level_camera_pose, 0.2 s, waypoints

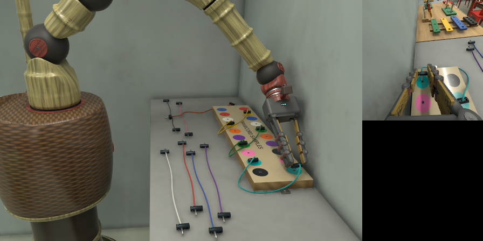R 307 404 734, 12 65 -76, -99 7 -9, 28. Base. Camera 475, 0 37 93, 100 0 0
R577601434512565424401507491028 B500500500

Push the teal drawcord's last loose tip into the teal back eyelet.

R577602435512564424401507491027
